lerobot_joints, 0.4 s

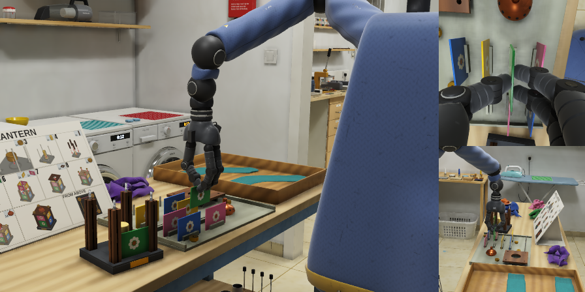R joints 123 33 -126 121 -63 15 -6, 652 -165 121, 0 0 -100, -100 2 0, 0, tips 0 -10 176, 15 9 178, -15 10 178. Torso joints 626. Camera -242 975 506, 58 -79 -19, -80 -59 2
{"j1.pos": 123.2, "j2.pos": 33.5, "j3.pos": -125.7, "j4.pos": 121.2, "j5.pos": -63.0, "j6.pos": 15.2, "j7.pos": -6.4, "grip.pos": 0, "thumb_x.pos": 0.0, "thumb_y.pos": -10.2, "thumb_z.pos": 176.1, "index_x.pos": 15.2, "index_y.pos": 9.5, "index_z.pos": 178.0, "middle_x.pos": -15.2, "middle_y.pos": 10.4, "middle_z.pos": 177.9, "t1.pos": 625.7}

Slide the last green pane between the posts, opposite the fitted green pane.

{"j1.pos": 125.2, "j2.pos": 26.9, "j3.pos": -120.6, "j4.pos": 116.8, "j5.pos": -65.0, "j6.pos": 22.7, "j7.pos": -0.7, "grip.pos": 0, "thumb_x.pos": 0.0, "thumb_y.pos": 4.8, "thumb_z.pos": 169.7, "index_x.pos": 15.2, "index_y.pos": -1.6, "index_z.pos": 173.2, "middle_x.pos": -15.2, "middle_y.pos": -1.2, "middle_z.pos": 173.3, "t1.pos": 625.3}
